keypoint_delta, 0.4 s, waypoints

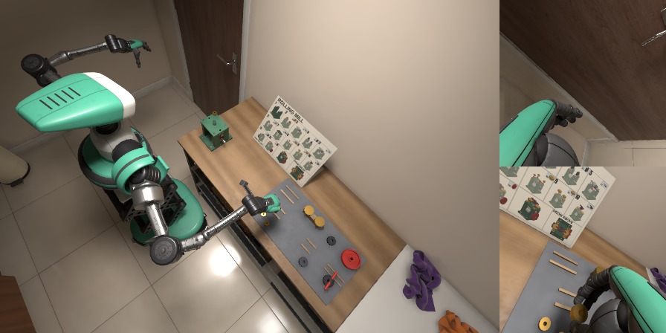R 157 1026 333, 1 100 -1, 89 0 45, 19, tips 15 30 124, 23 63 125, 6 64 125, -10 43 56, -22 42 51. L -526 929 1151, 7 98 20, -34 21 -92, 96, tips 15 12 123, 21 -106 124, 4 -106 125, -13 -107 122, -28 -104 102. Base. Camera 1187, 7 88 46, 100 -7 0

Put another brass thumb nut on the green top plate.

R439464591521500498477501503t501512497i499495498m500494497r499500500l500500500 L500500500 B500500500
